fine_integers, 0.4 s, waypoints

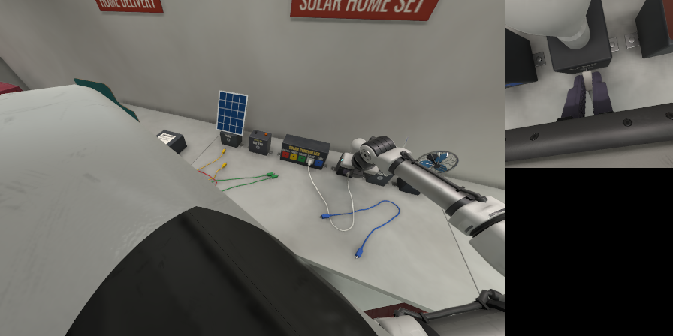R 836 93 51, 45 18 -87, 36 -93 -1, 11. Base. Camera 228 55 547, 51 48 -71, 69 -73 0
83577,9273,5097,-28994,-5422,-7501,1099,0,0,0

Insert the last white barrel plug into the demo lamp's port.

84461,9617,5079,-28874,-5389,-7830,0,-16,-7,-2
